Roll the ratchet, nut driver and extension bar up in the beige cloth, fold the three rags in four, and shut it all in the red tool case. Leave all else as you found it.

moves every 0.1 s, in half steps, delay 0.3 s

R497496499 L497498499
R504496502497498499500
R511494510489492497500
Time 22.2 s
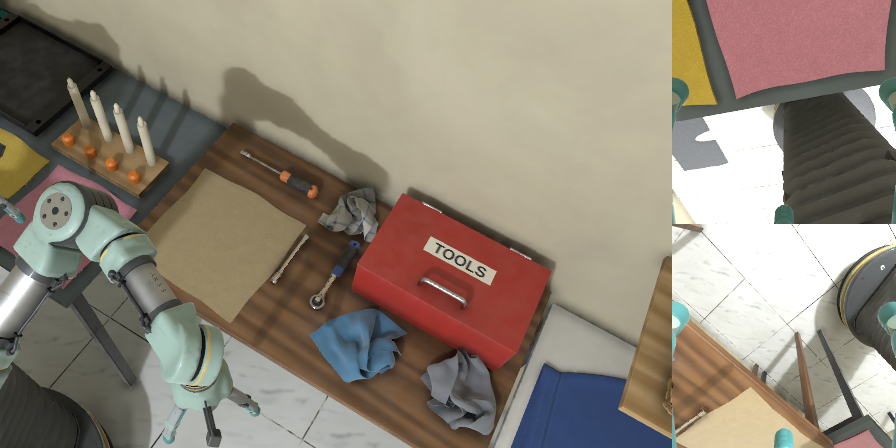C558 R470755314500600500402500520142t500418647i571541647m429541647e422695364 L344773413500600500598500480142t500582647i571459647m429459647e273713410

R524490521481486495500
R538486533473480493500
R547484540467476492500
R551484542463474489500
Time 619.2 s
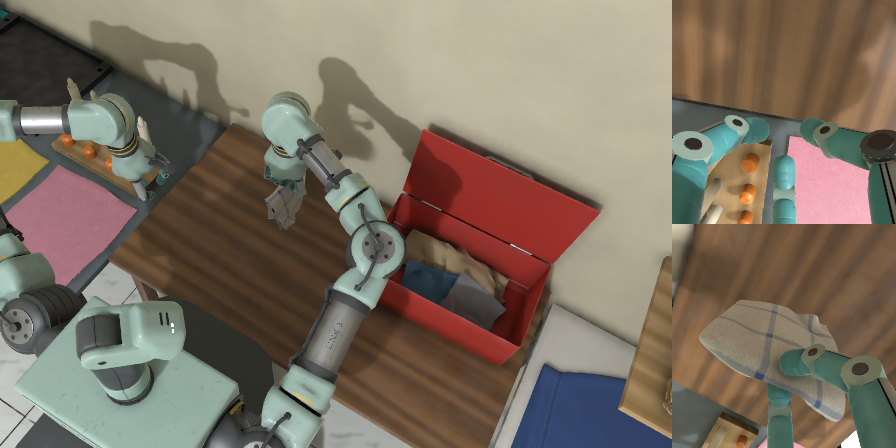C558 R505754426506599511450513415068t500391631i509501641m492501641e539712363 L425776435516598507513505401027t500522646i519489647m482490646e348715411

R578442468502498496500
R584454464
R587466462
R592478459502498499500
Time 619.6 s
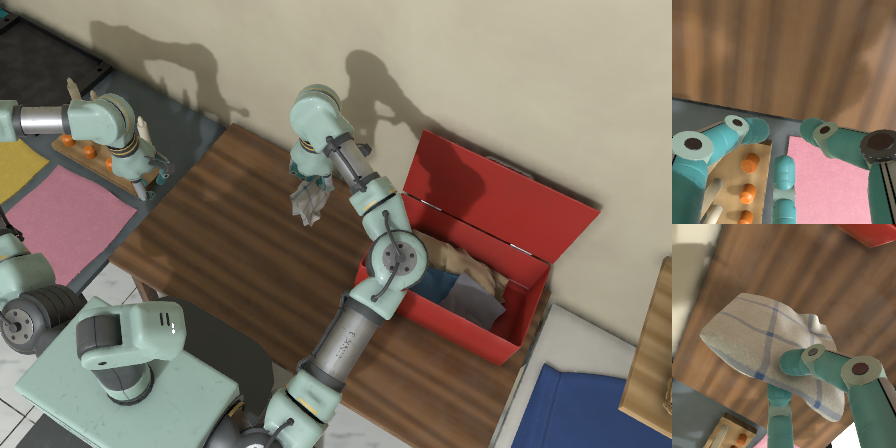C558 R518744422507599513451515414068t500391631i509501641m492501641e546706355 L425776435516598507513505401027t500522646i519489647m482490646e348715411

R594486458
R595490456
R595492456
R595494456e546520456
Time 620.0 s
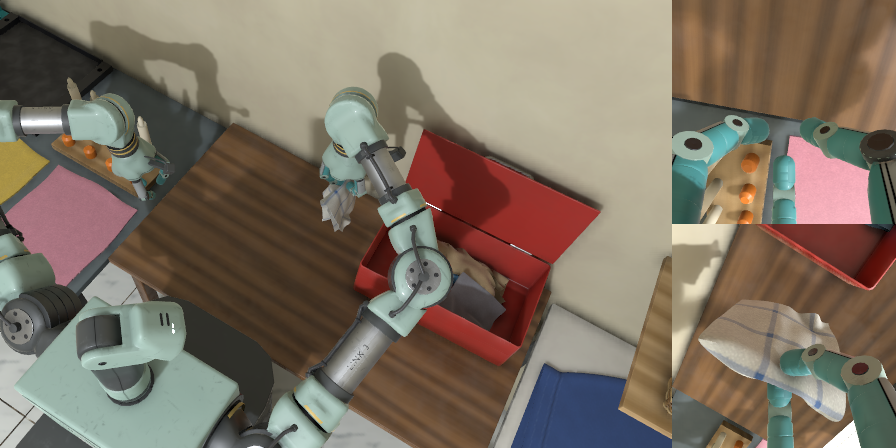C558 R533739416508599514453516414068t500391631i509501641m492501641e555705347 L425776435516598507513505401027t500522646i519489647m482490646e348715411

R593496457502498499500e544524460
R589506459e542530461
R586518461e541538464
R573536466e537544469
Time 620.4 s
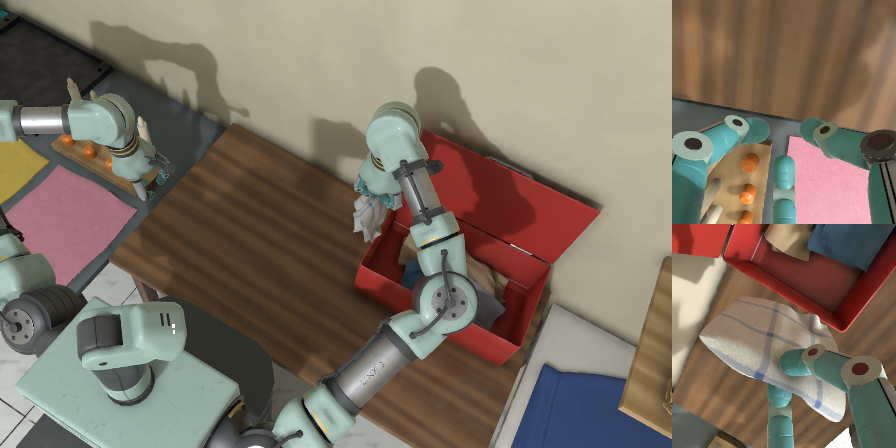C558 R549738409508599514453517413068t500391631i509501641m492501641e564708338 L425776435516598507513505401027t500522646i519489647m482490646e348715411

R559554474
R539570484
R518582494
R493586504
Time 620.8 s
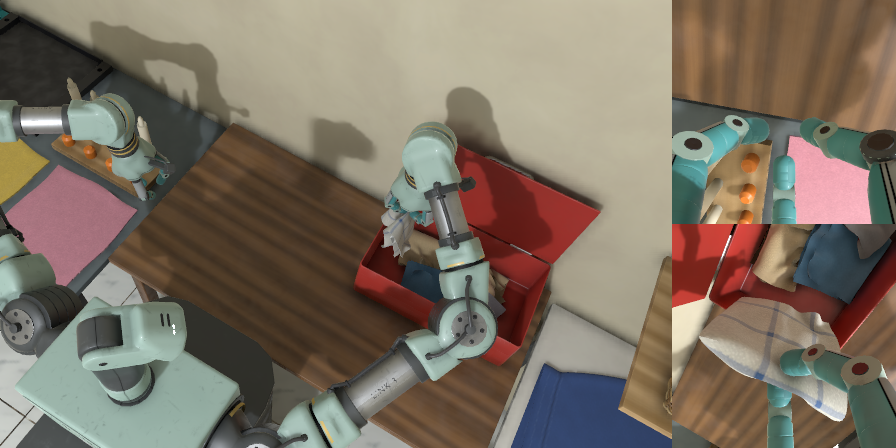C558 R563744403508598515454517413068t500391631i509501641m492501641e571715331 L425776435516598507513505401027t500522646i519489647m482490646e348715411

R477588512
R466578518498500501500
R465566519
R470546516498500501500
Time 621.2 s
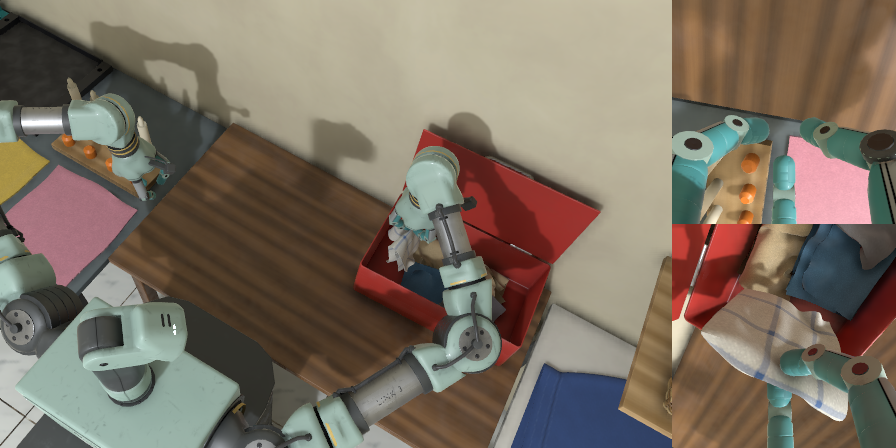C558 R564759404508599515453517413068t500391631i509501641m492501641e574726331 L426776435516599507513505401027t500522646i519489647m482490646e348715411

R478530511
R487514505
hold
hold
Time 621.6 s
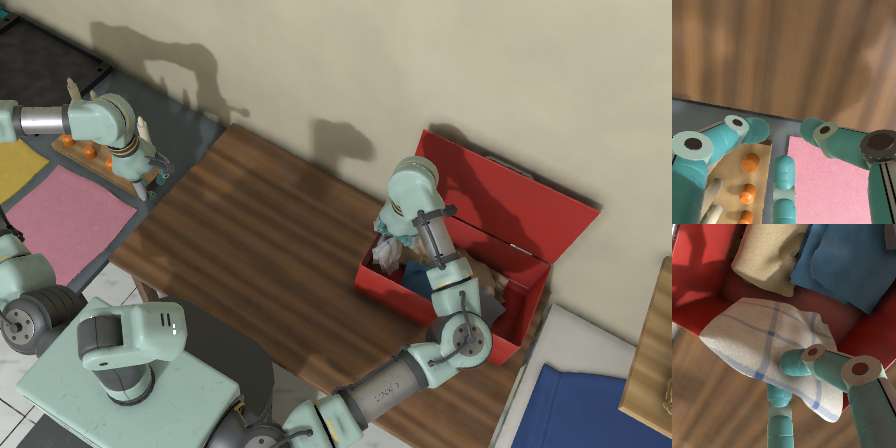C558 R558768407508599514453516413068t500391631i509501641m492501641e573732334 L425776435516599507513505401027t500522646i519489647m482490646e348715411

hold
hold
hold
hold
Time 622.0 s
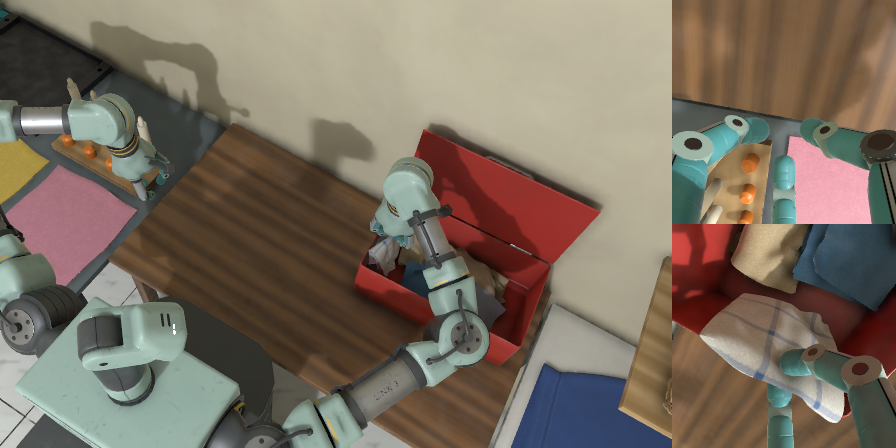C558 R558769407508599514453516413068t500391631i509501641m492501641e573732335 L425776435516598507513505401027t500522646i519489647m482490646e348715411

hold
hold
R544552469505500513500
R587602439510498524500
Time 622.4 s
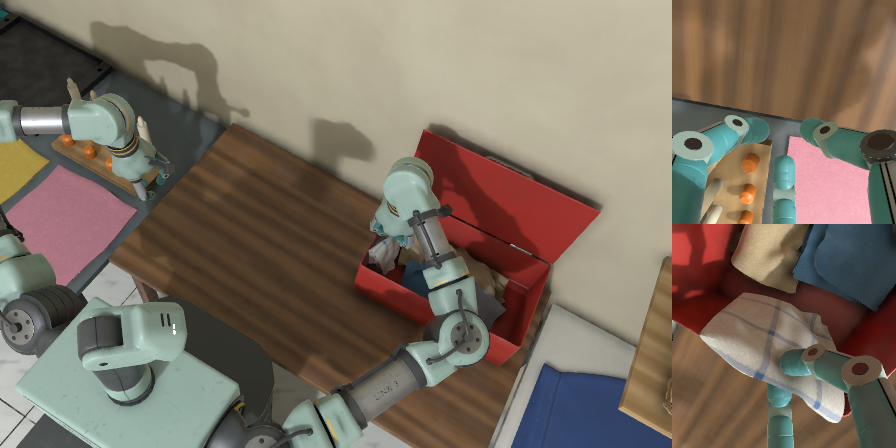C558 R558769407508599514453516413068t500391631i509501641m492501641e573732335 L425776435516599507513505401027t500522646i519489647m482490646e348715411

R622640416514498536500
R622630416515496537500 L504494495500500500500
R596598434517498536500
R561562454517498529500
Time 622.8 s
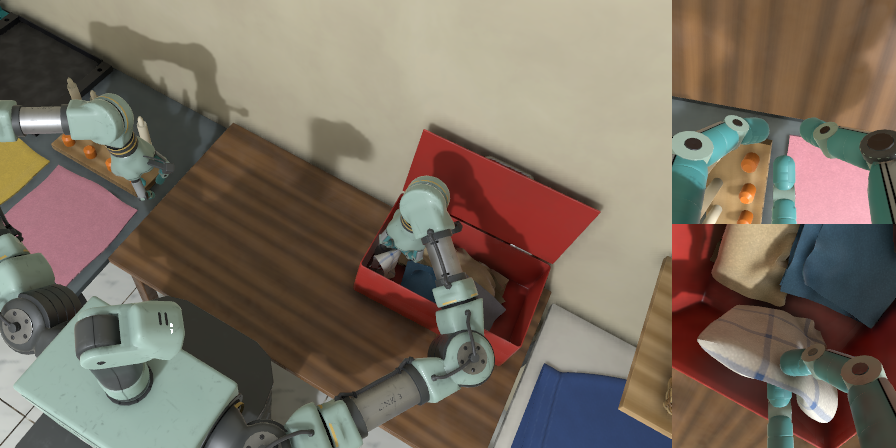C558 R568783400496598518452514413068t500391631i509501641m492500641e580746323 L425776435516598507513505401027t500522646i519489647m482490646e348715411

R531530477513498518500
hold
R501500497502500503500
hold
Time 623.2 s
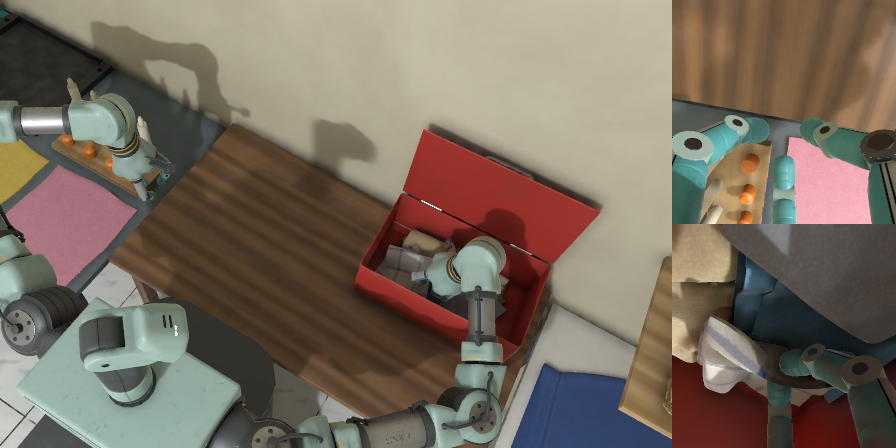C558 R582797391478594527451513414067t500391631i508500641m492500641e583759308 L426775434516598507513505401027t500522646i519489647m482490646e348715411

L499498498
hold
hold
hold
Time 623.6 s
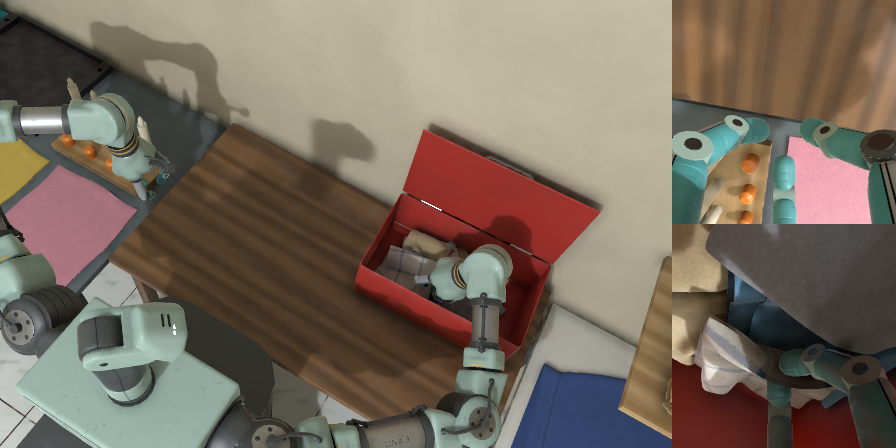C558 R582797391476593528451513414067t500391631i508500641m492500641e583760308 L426776435516598507513505401027t500522646i519489647m482490646e348715411

Ri502506504m497506504
Rm494508503
Ri503505503
Ri504503503m494504501
Rm493504502
Rm493504502
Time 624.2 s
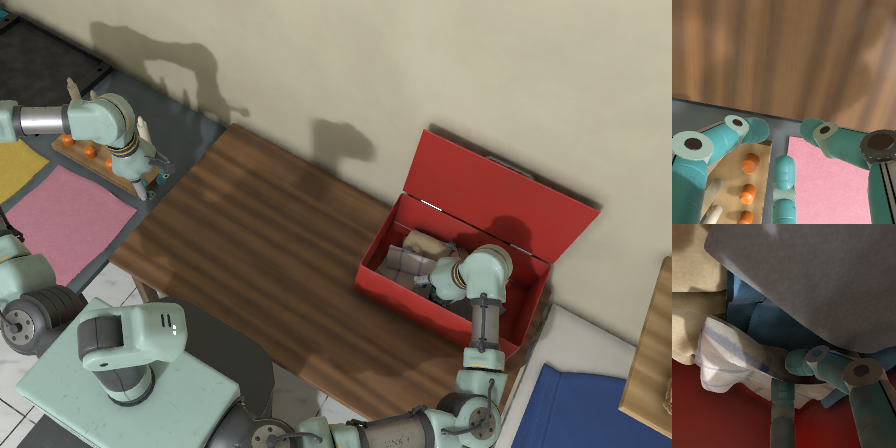C558 R582797391476593528451513414074t500391631i510506644m488507644e583760308 L426776435516598507513505401027t500522646i519489647m482490646e348715411

Rt500499499m493504502
Rm493504501
Rt500498499m493504501
Rm494504500
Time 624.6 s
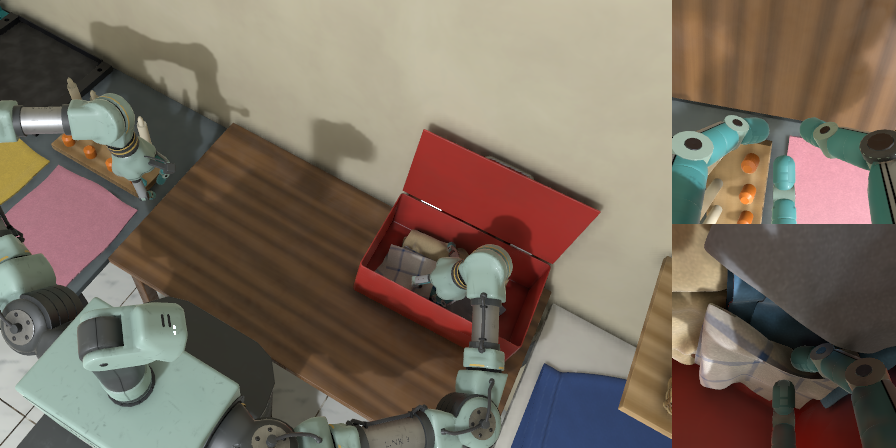C558 R582797391476593528451513414082t500391631i513507646m480511646e583760308 L426776435516598507513505401027t500522646i519489647m482490646e348715411

Rm496502500
hold
hold
R502496496499500498500
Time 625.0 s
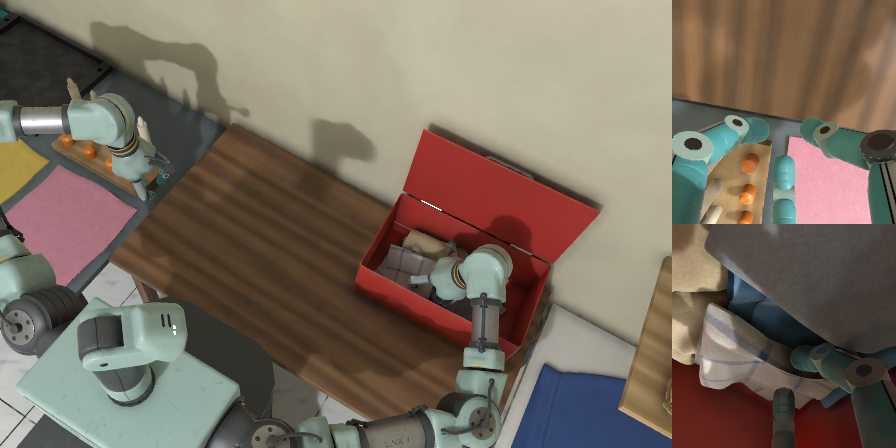C558 R582797391476593528451513414088t500390629i513507646m473516646e583760308 L426776435516598507513505401027t500522646i519489647m482490646e348715411

R506494494498500497500
R511492491497500495500
R516488488496500493500
R520484486494500490500
R523482484492502486500
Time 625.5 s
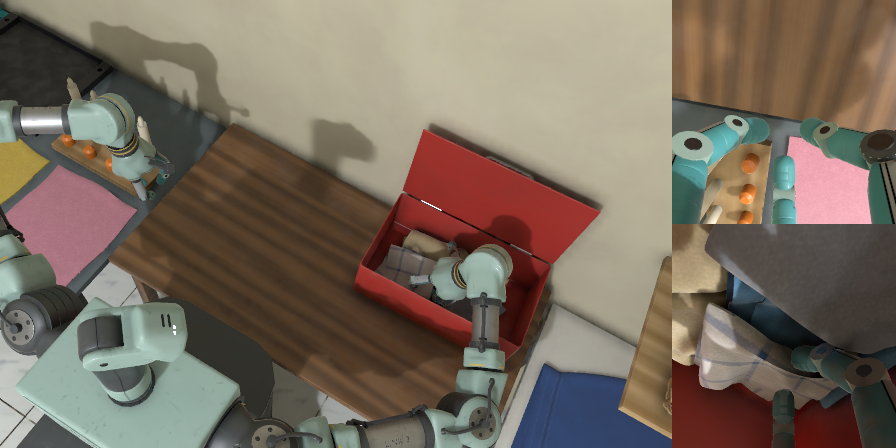C558 R582797391477594527451513414089t500390629i513507646m472516646e583759308 L426776435516598507513505401027t500522646i519489647m482490646e348715411

R522478487491502485500
R521474488490502483500
R515470491490500483500
R512466493492500482500
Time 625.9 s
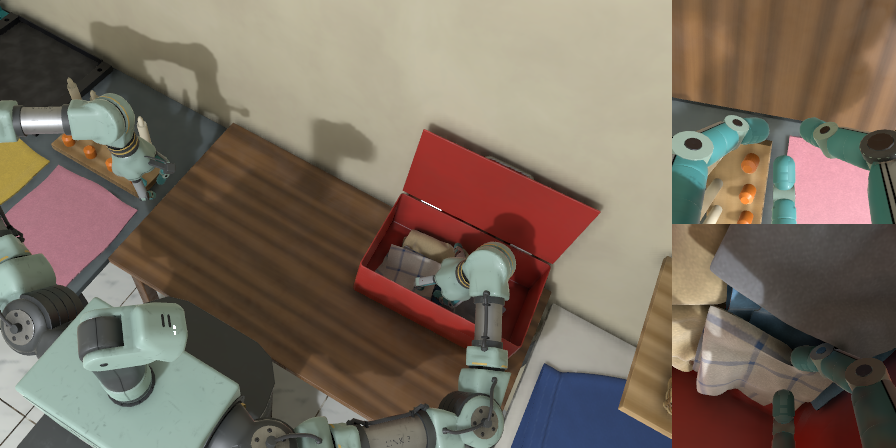C558 R586795388483596523451513413089t500390629i513507646m472516646e583756308 L426776435516598507513505401027t500522646i519489647m482490646e348715411

R510464497492500482500
R508462498491502485500
R504464500492502486500
R503468498494502490500
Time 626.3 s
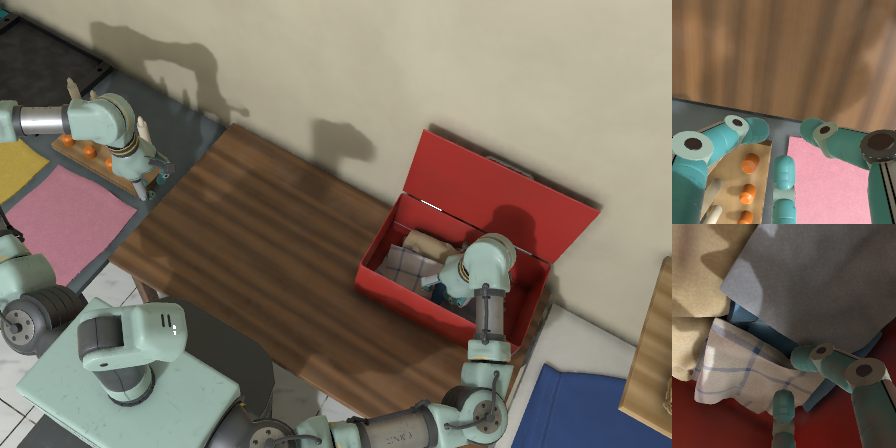C558 R590790387494598518452513413089t500390629i513507646m472516646e584751309 L426776435516598507513505401027t500522646i519489647m482490646e348715411

R502476499496500493500
R502482499497500495500
hold
hold
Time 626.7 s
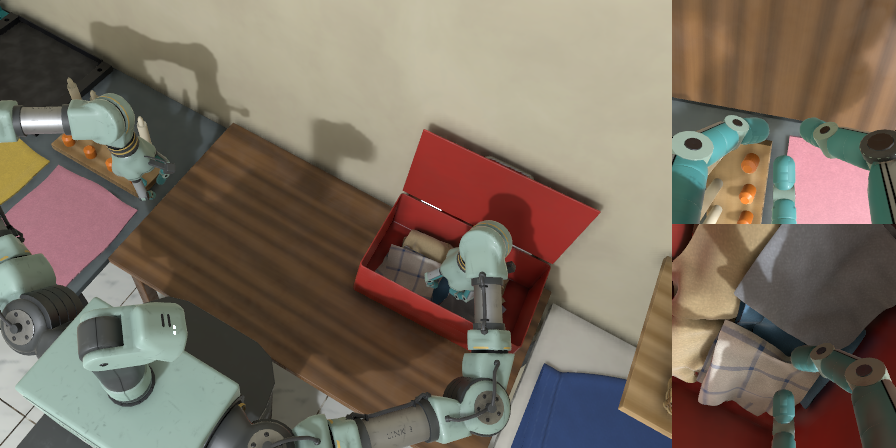C558 R591785387502599514452513413089t500390629i513507646m472516646e583747312 L426776435516598507513505401027t500522646i519489647m482490646e348715411

hold
R501492497500502500500t500521514i509506500m503499500
R504484495500504500500t500540517m504498500
R511472491502508499500t500536514
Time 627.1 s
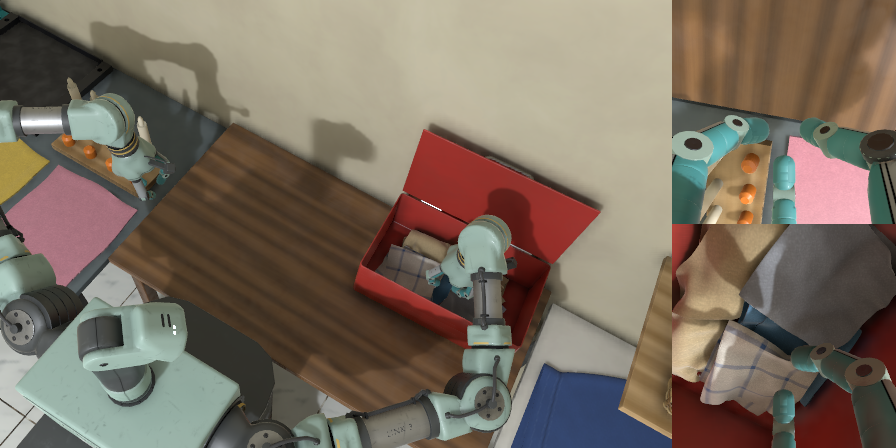C558 R591783387503599512453512413089t500390629i513507646m472516646e583746313 L426776435516598507513505401027t500522646i519489647m482490646e348715411

R518462487502510499500t500525504m503498500
R526452485502514499500t500519500
R531446482503518498500t500521500i501500500
R536444479505522497500t500518500 L499498498
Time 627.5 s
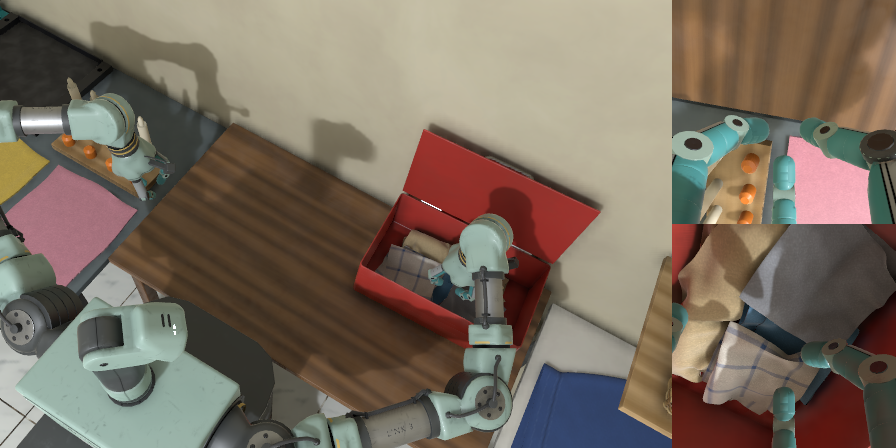C558 R592781387504599513450513414068t500427646i521513646m476514646e583744312 L426776435516598507513505401027t500522646i519489647m482490646e348715411

R539446475506526499500t500514500
R542448473507526500500t500512500
R545450473509528499500t500512500
R545452473509528499500t500512500
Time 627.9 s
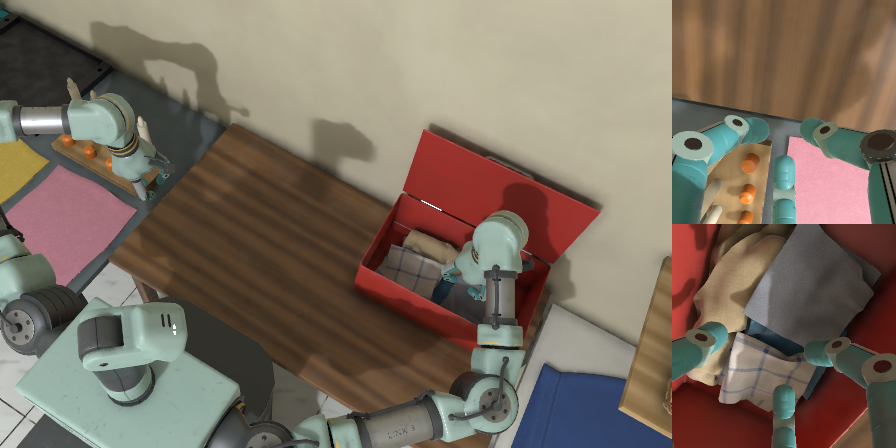C558 R598772384506599514441515420052t500451646i522513646m477513646e584738310 L426776435516598507513505401027t500522646i519489647m482490646e348715411

R545454473509528499500t500512500
R539456475509524499500t500502500i499499500m501500500
R535460477508522498500t500503499i493496498m507496498
R527468482506516499500t500503500i500500501m500500501
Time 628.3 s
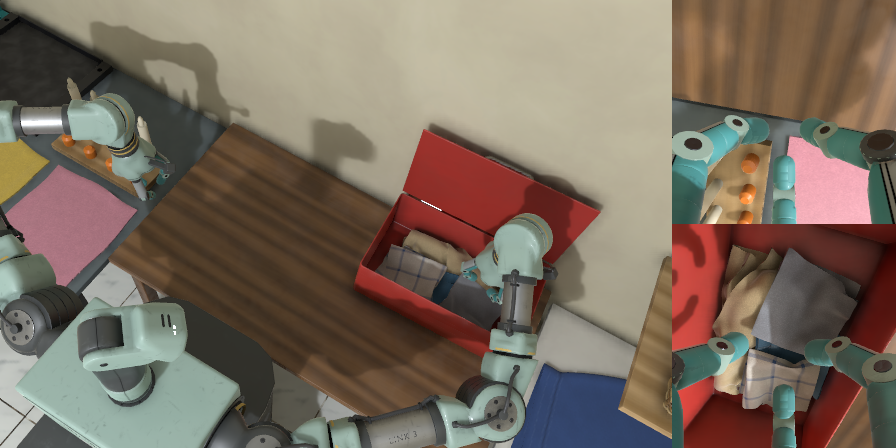C558 R606764379509598518429519432042t500466646i522513646m477513646e585734306 L426776435516598507513505401027t500522646i519489647m482490646e348715411

R518478487503512498500i502501501m499501501
R508488493t500504501
Ri502501500
hold
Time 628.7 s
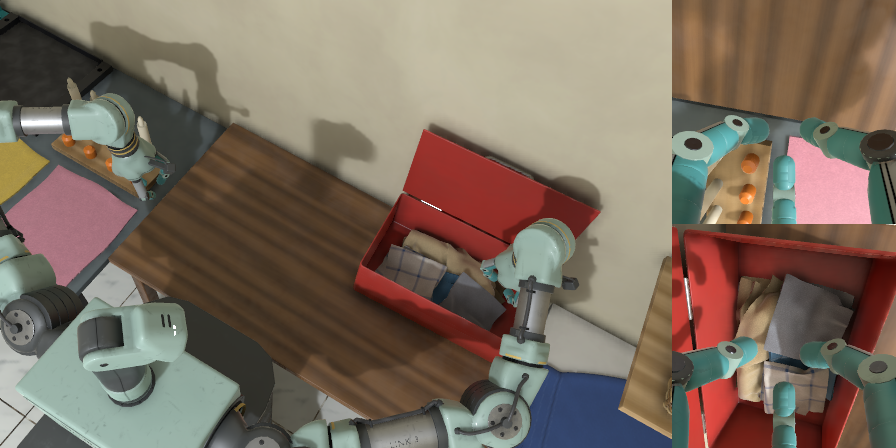C558 R612758376512597521421522442034t500471646i520511646m480512646e585731304 L426776435516598507513505401027t500522646i519489647m482490646e348715411

R499498498500500500500
hold
R497496499t500497500i503502500m496502500
R497492499503504501500t500496500
R498488501505508501500i503502500
R501478502510514501500
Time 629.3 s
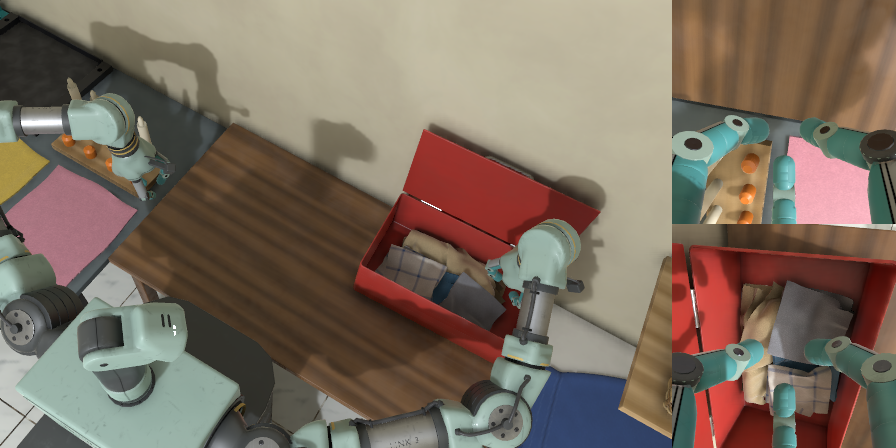C558 R613757376512597521420522444036t500474647i523513647m478513647e585731304 L426776435516598507513505401027t500522646i519489647m482490646e348715411

R502470503513518502500
R503460505518524503500
R503456505521530504500
R504452507524532505500
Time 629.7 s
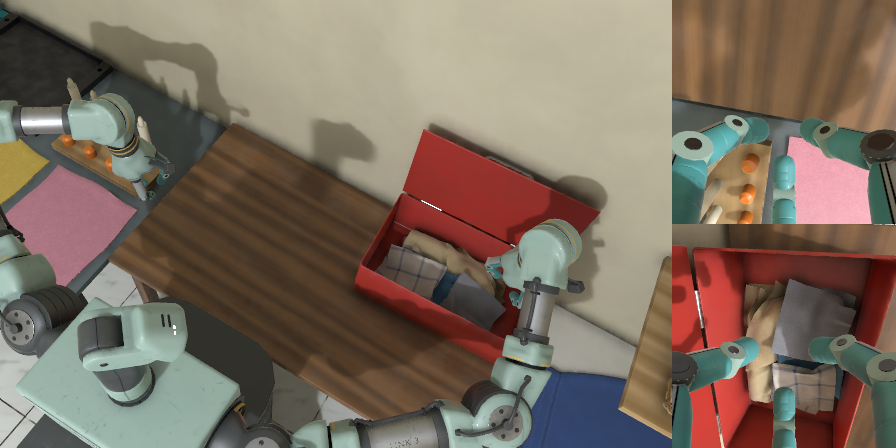C558 R613755376513596524417524449044t500470647i526515647m474515647e585730303 L426776435516598507513505401027t500522646i519489647m482490646e348715411

R504450507524534505500
R504450507523532503500
R504452507523532503500
R503452510523532503500
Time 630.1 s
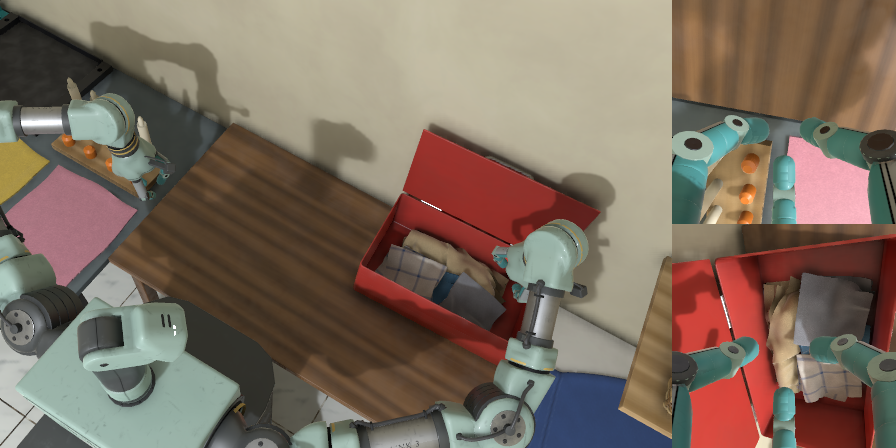C558 R614748378515593533409527467044t500470647i526515647m474515647e585728301 L426776435516598507513505401027t500522646i519489647m482490646e348715411

R504452511523530503500
R506450515524526502500
R509448520524520497500
R514446527523514496500
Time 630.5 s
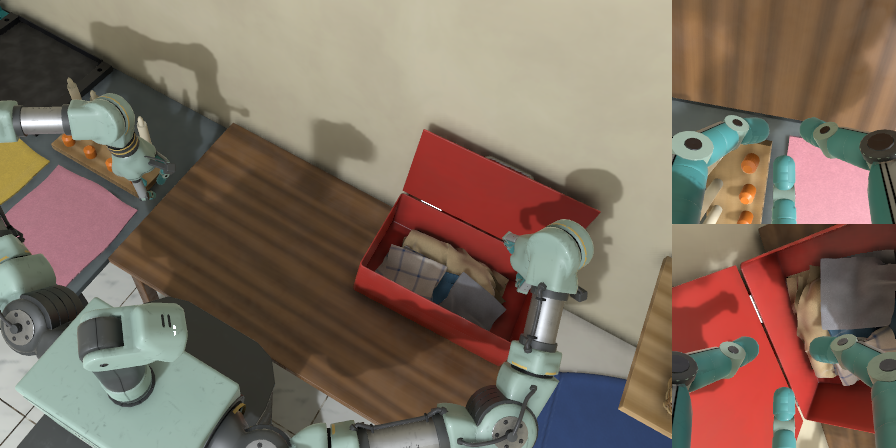C558 R615740380521589542405528489044t500470647i526515647m474515647e585726300 L426776435516598507513505401027t500522646i519489647m482490646e348715411

R516446535521508492500
R517444541520504491500
R518446543521502488500
R519448544521500488500
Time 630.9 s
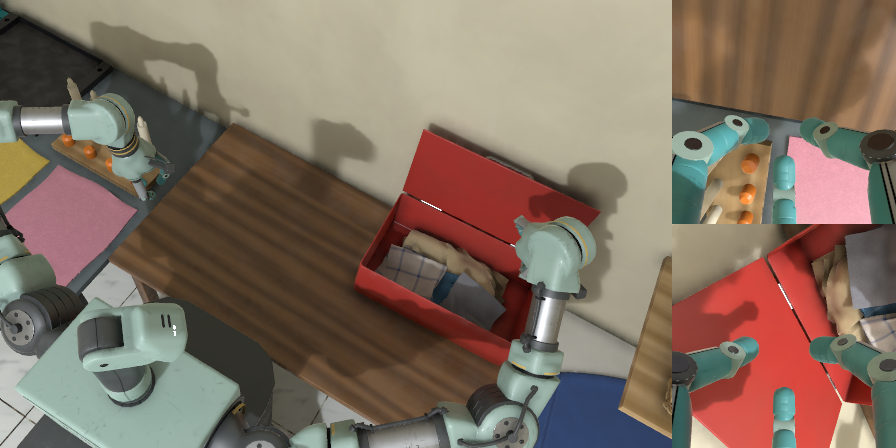C558 R618731384527582551404529504044t500470647i526515647m474515647e584725301 L426776435516598507513505401027t500522646i519489647m482490646e348715411

R522452545519500489500
R524462548515500491500
R525472550512500493500
R527486549
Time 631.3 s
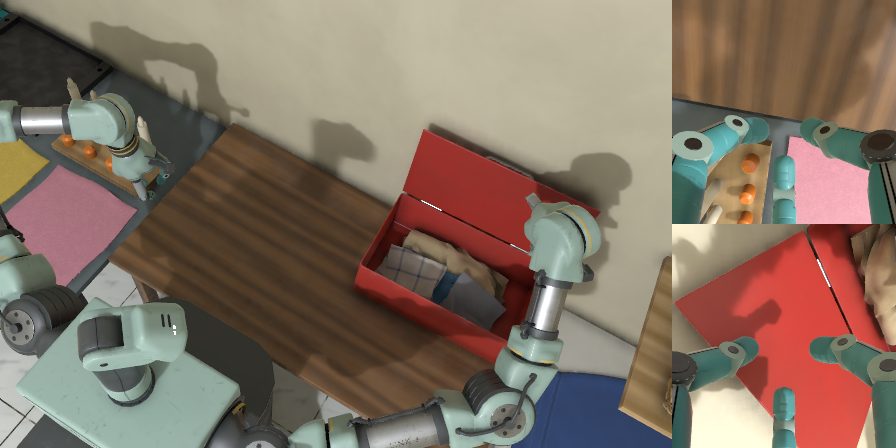C558 R621722392532574560406534509044t500470647i526515647m474515647e583723307 L426776435516598507513505401027t500522646i519489647m482490646e348715411

R527494545
R520498534
R514498524
hold
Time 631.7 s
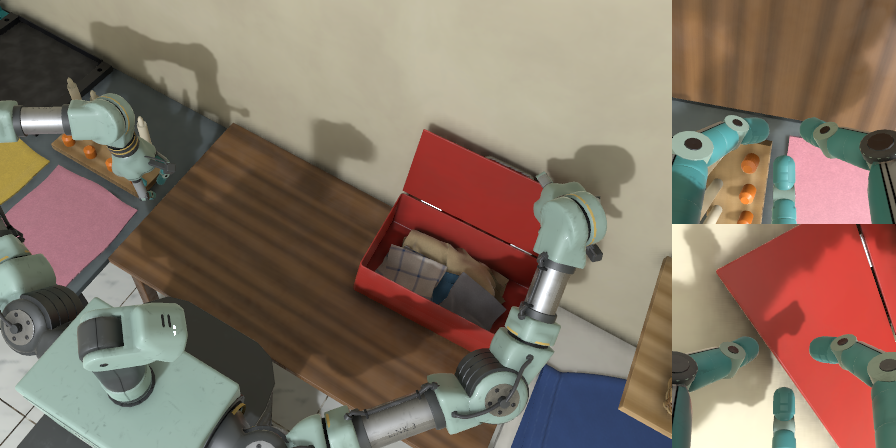C558 R626718401534569564407536511044t500470647i526515647m474515647e580721316 L426776435516598507513505401027t500522646i519489647m482490646e348715411

hold
hold
hold
hold
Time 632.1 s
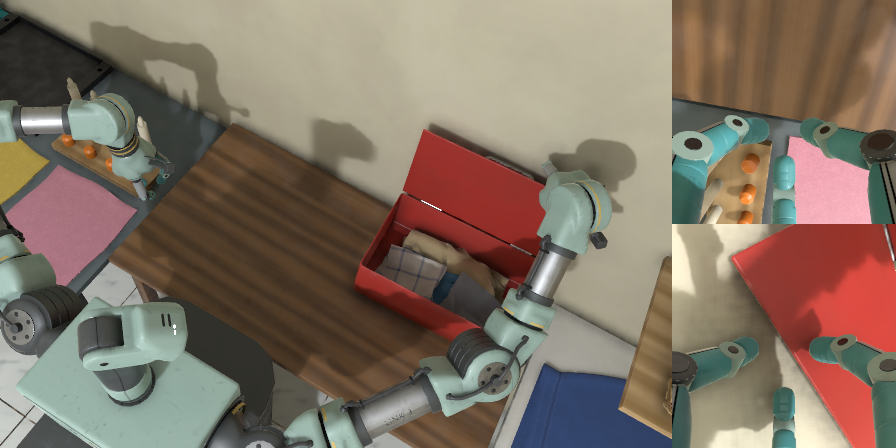C558 R629718406535569564408537511044t500470647i526515647m474515647e578719320 L426776435516598507513505401027t500522646i519489647m482490646e348715411

R497498499
hold
R497500499
R498504497
R498510497
R498516497
R498524497
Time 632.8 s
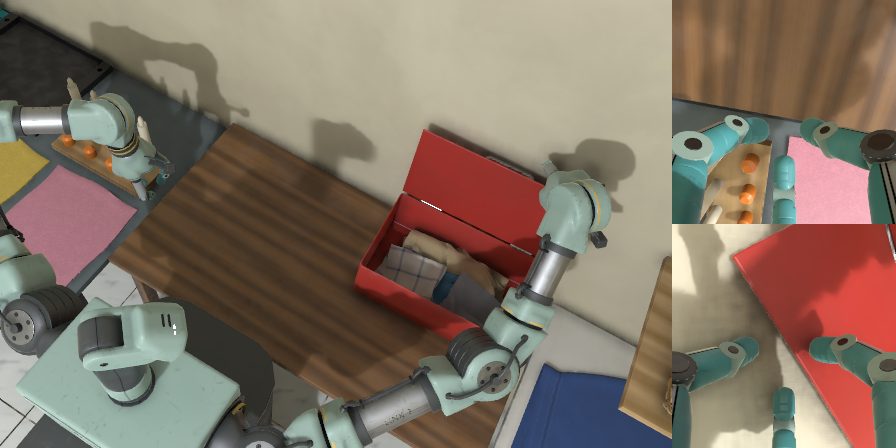C558 R629718406535568564408537511044t500470647i526515647m474515647e578719320 L426776435516598507513505401027t500522646i519489647m482490646e348715411

R498528497
R498528497
R499522498
R499516498
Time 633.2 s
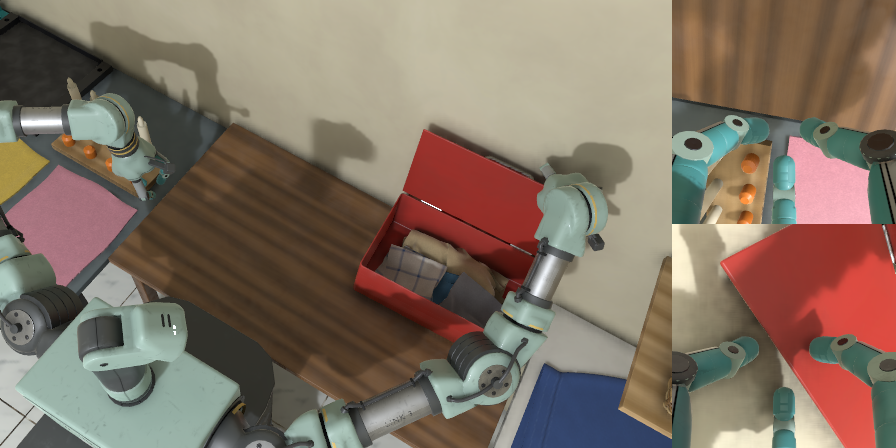C558 R629722406535568564408537511044t500470647i526515647m474515647e580723318 L426776435516598507513505401027t500522646i519489647m482490646e348715411

R499510498
hold
hold
hold
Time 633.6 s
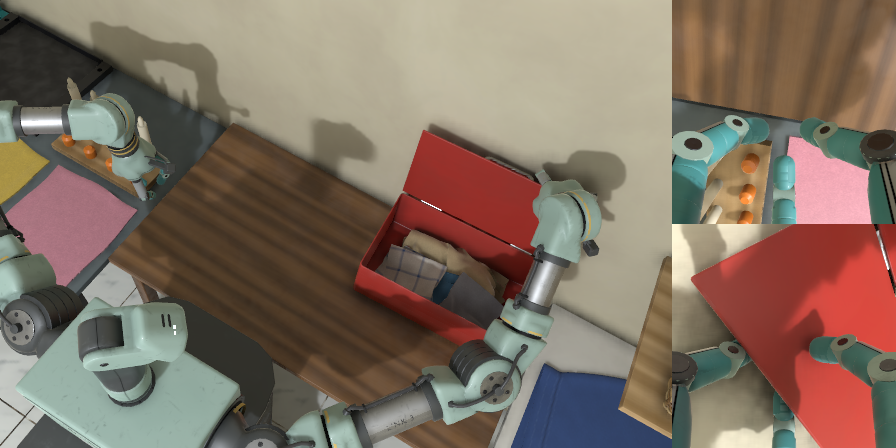C558 R629726406535568564408537511044t500470647i526515647m474515647e580725317 L426776435516598507513505401027t500522646i519489647m482490646e348715411

R498498497
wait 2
R497498495
R496498493502500499500
R494498490
R489496486
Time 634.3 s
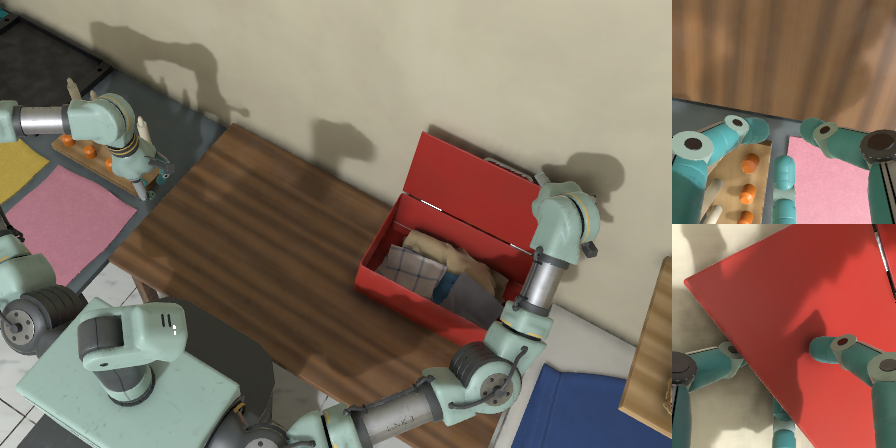C558 R629726406535568564408537511044t500470647i526515647m474515647e581726317 L426776435516598507513505401027t500522646i519489647m482490646e348715411

R486496480503500498500
R486496476
R485498471506500499500
R482498469
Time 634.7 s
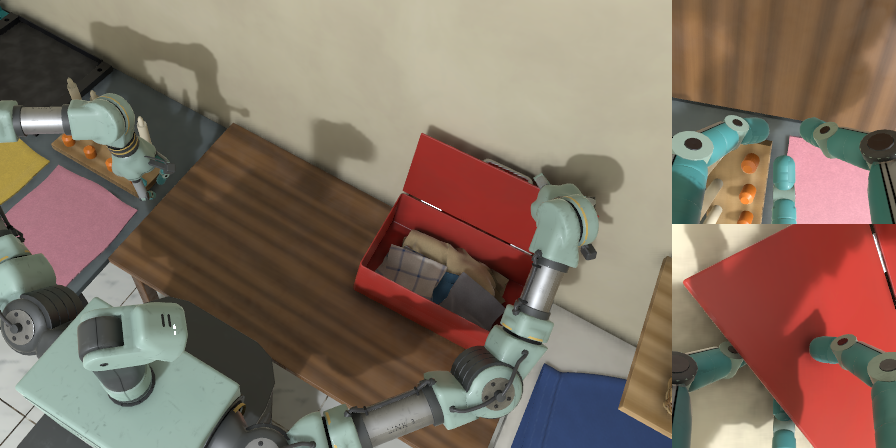C558 R628727404535568565408537511044t500470647i526515647m474515647e582727314 L426776435516598507513505401027t500522646i519489647m482490646e348715411

R480502466505500497500
R480502466505500497500
R480502466505500497500
R480504466505500497500
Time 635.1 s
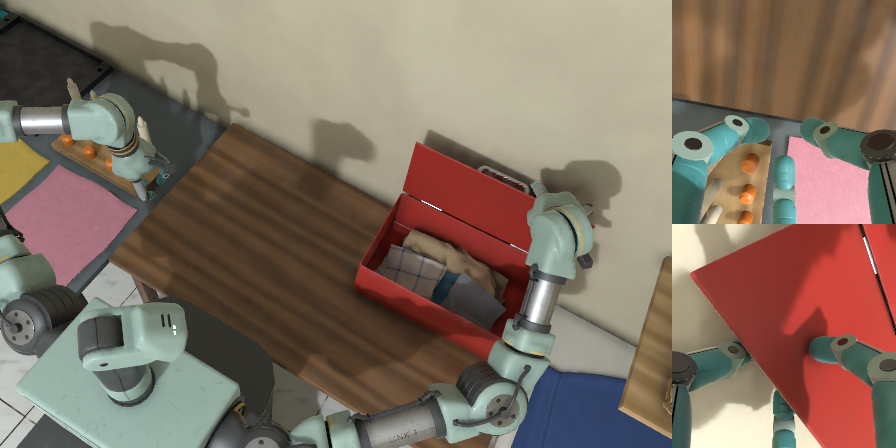C558 R625727400536566566408538513044t500470647i526515647m474515647e584730307 L426776435516598507513505401027t500522646i519489647m482490646e348715411

R478504467505498497500
R480506466i499499500
R478506467504498500500
R481508467504500500500
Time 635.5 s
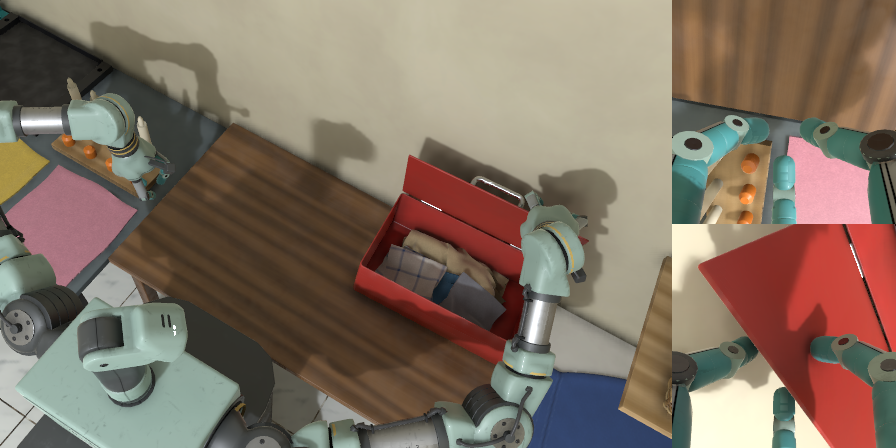C558 R622727394538563568409539514045t500470647i527516647m474515647e586733298 L426776435516598507513505401027t500522646i519489647m482490646e348715411

R480508470505500497500
R484508472i498499499
R486504480
R492502486502500499500i497499499
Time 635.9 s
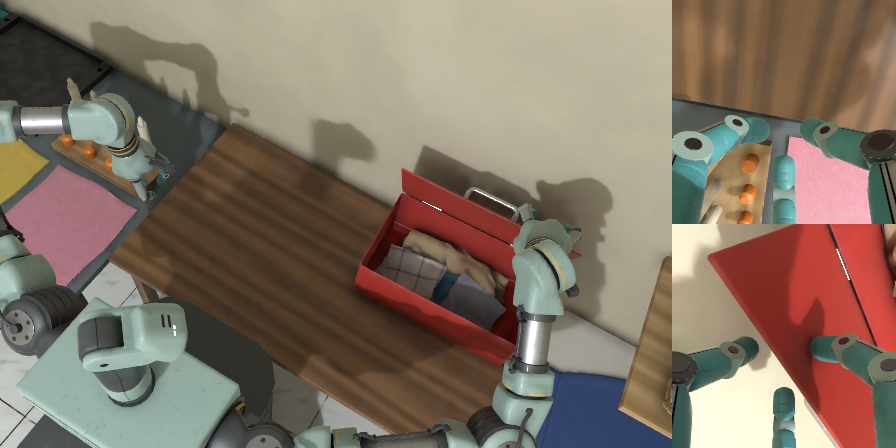C558 R619729389538560570409540515045t500470647i527515647m474515647e587736291 L426776435516598507513505401027t500522646i519489647m482490646e348715411

hold
R497498495
hold
hold
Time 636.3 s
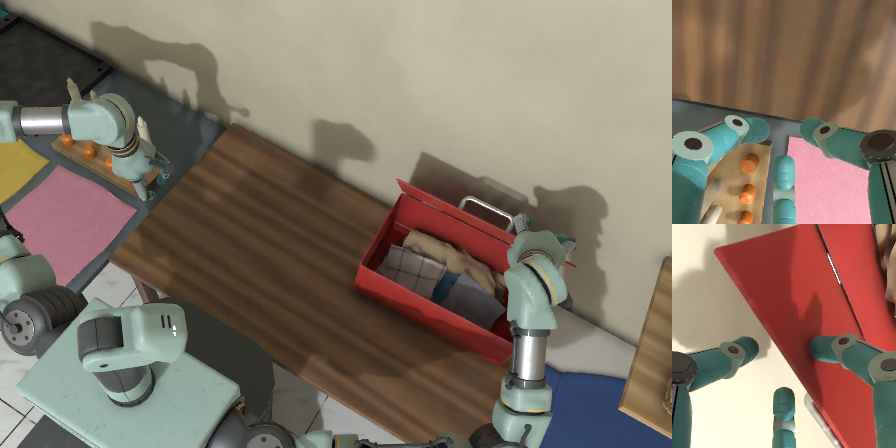C558 R617731386539559571410541515045t500470647i527515647m474515647e587737287 L426776435516598507513505401027t500522646i519489647m482490646e348715411

Ri497498499
hold
hold
R497496499
R497496502
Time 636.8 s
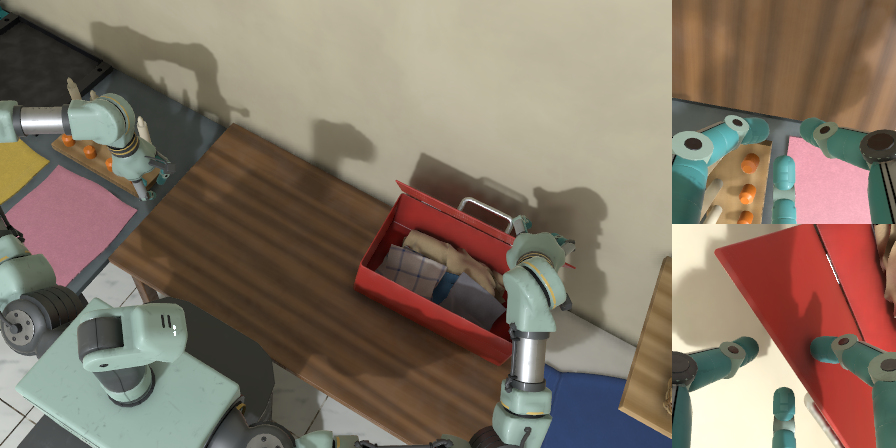C558 R617731385539559571410541515044t500470647i526515646m474515647e587737287 L426776435516598507513505401027t500522646i519489647m482490646e348715411

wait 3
R494498494
R491502489i497499500
R488508479502500499500
R485514474503500498500
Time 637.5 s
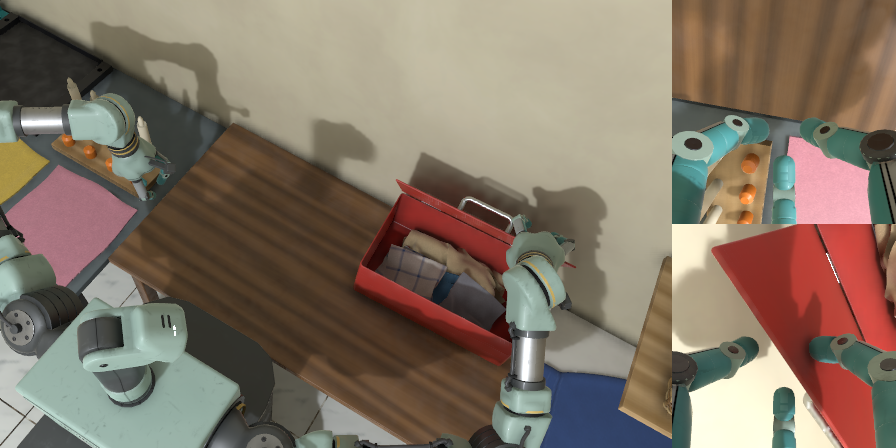C558 R617731386539559571410541515044t500470647i526514646m474515647e587737287 L426776435516598507513505401027t500522646i519489647m482490646e348715411

R480520466505500497500
R478526462505500497500
R476530459506500499500i498500499
R477532460
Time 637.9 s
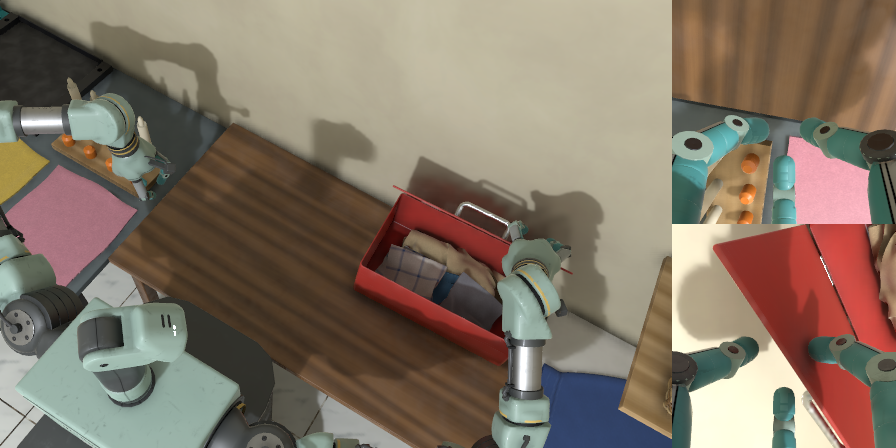C558 R614733382539557572410541516043t500470647i526514647m474515647e587739281 L426776435516598507513505401027t500522646i519489647m482490646e348715411

R476536463503500498500
R477536465
R478538467503498498500
R481540467
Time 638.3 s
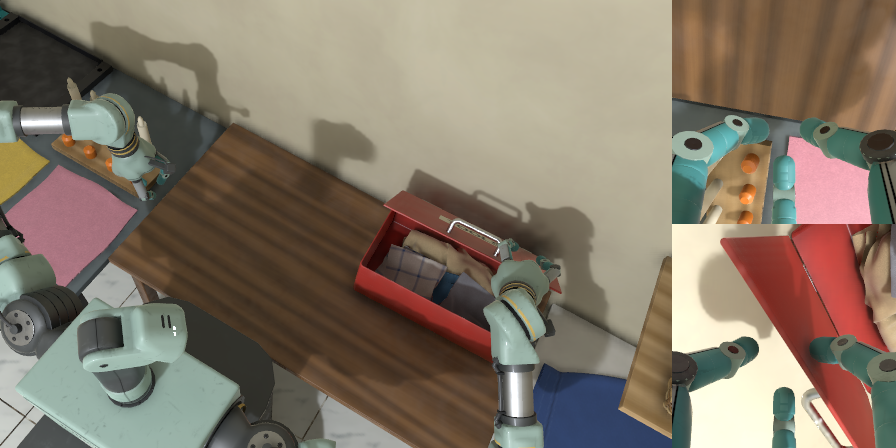C558 R611739375540555574411542518044t500470647i526515647m474515647e585741270 L426776435516598507513505401027t500522646i519489647m482490646e348715411

R482542469
R481544472
R483546475500500500500i497498499
R484546477
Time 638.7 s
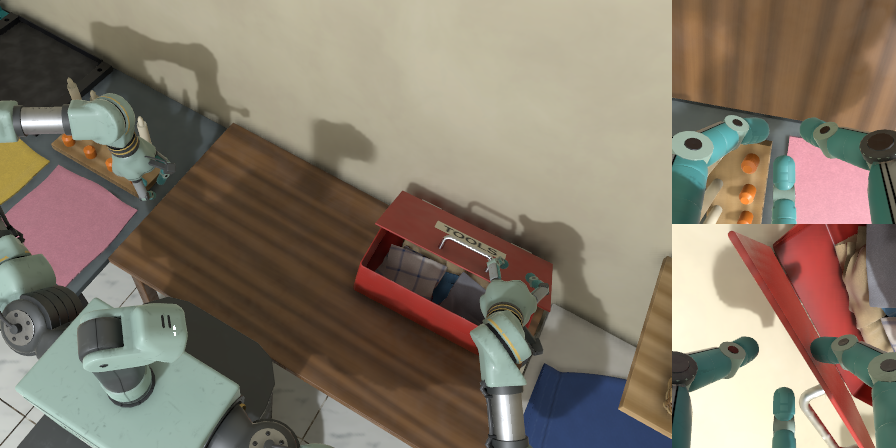C558 R608747370540553575411542518044t500470647i526516647m474515647e583741260 L426776435516598507513505401027t500522646i519489647m482490646e348715411

R488546479
R489544481
R490542483
R490536487i497498499
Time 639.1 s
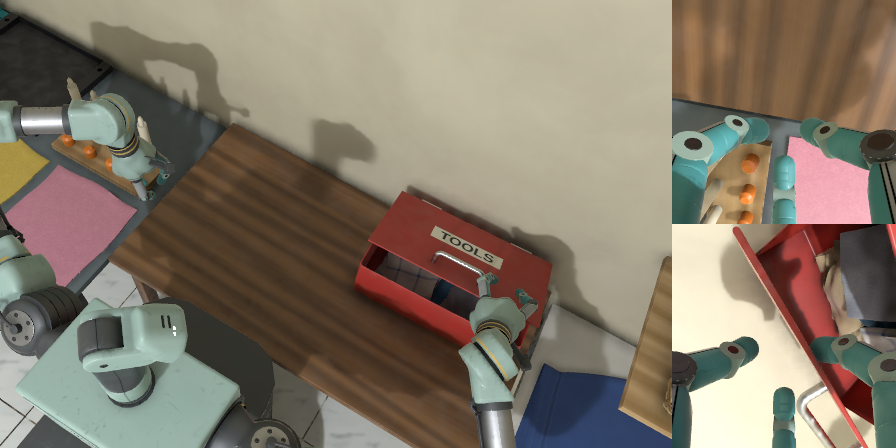C558 R605755366540553575411542518044t500470647i526515647m474515647e580741254 L426776435516598507513505401027t500522646i519489647m482490646e348715411

R491530489
R493526492
R496516493i496498499
R497510495
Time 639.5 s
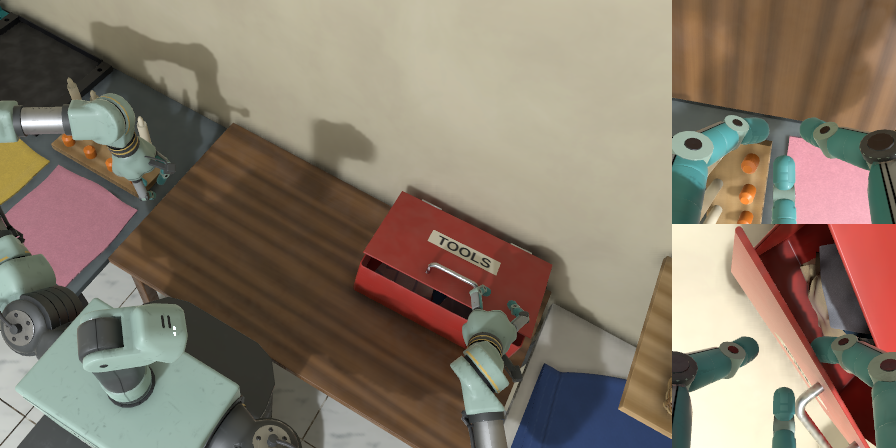C558 R604763364540553575411542518044t500470647i526515647m474515647e579741250 L426776435516598507513505401027t500522646i519489647m482490646e348715411

hold
R496500498
hold
hold
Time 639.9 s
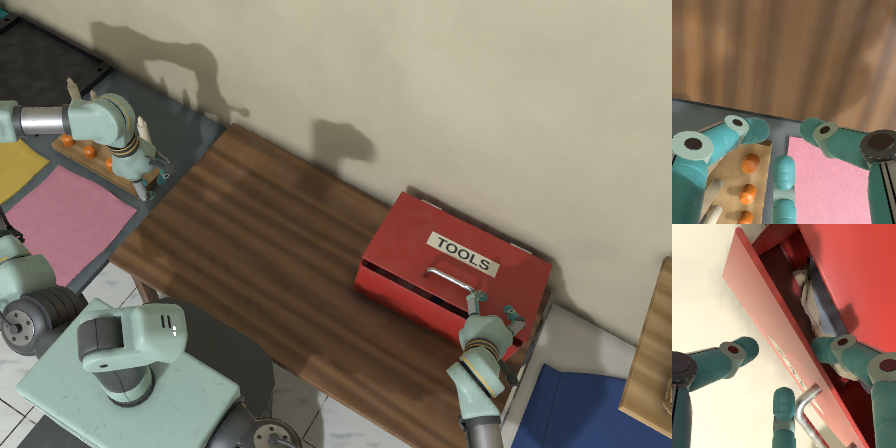C558 R604765363540553575411542518044t500470647i526515647m474515647e578740249 L426776435516598507513505401027t500522646i519489647m482490646e348715411

Ri497498499
hold
R498498497
R498500497
R497506495
R494508494
R492508491
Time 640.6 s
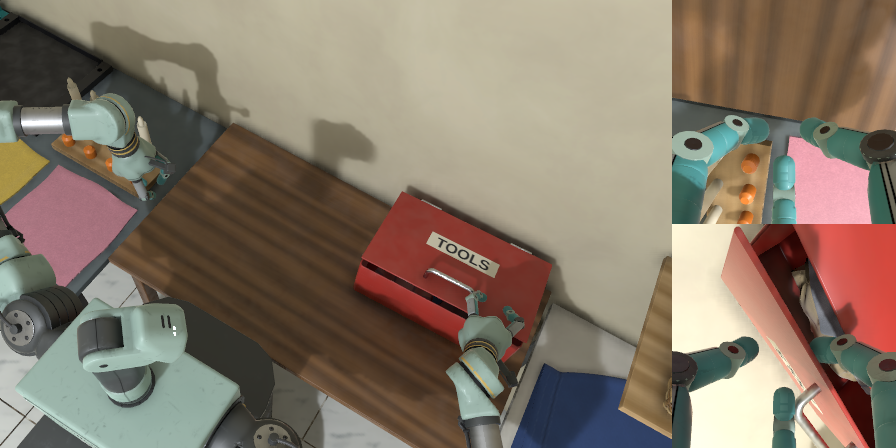C558 R604766363540553575411542518044t500470647i526515647m474515647e578740249 L426776435516598507513505401027t500522646i519489647m482490646e348715411

R491506489
R492504486
R491504485
R491504485
